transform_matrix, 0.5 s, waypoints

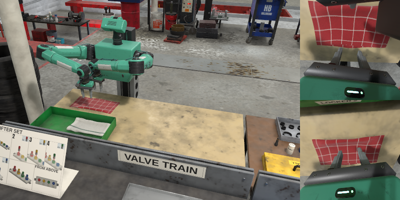R 478 -67 114, -6 -1 -100, 17 -99 0, 47. L 356 -44 116, -6 -1 -100, -9 -100 1, 47. Base. Camera 1923 875 1094, -82 -26 -52, -31 95 1
right matrix: 0.984 0.168 -0.057 0.478 0.168 -0.986 -0.007 -0.067 -0.057 -0.003 -0.998 0.114; gripper: 0.047
left matrix: 0.995 -0.088 -0.056 0.356 -0.088 -0.996 -0.005 -0.044 -0.055 0.010 -0.998 0.116; gripper: 0.047
base: 0.000 0.000 0.000

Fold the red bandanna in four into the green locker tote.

right matrix: 0.999 0.047 -0.005 0.476 0.047 -0.999 -0.005 -0.054 -0.006 0.005 -1.000 0.117
left matrix: 0.999 0.048 -0.009 0.344 0.048 -0.999 -0.008 -0.058 -0.010 0.007 -1.000 0.118
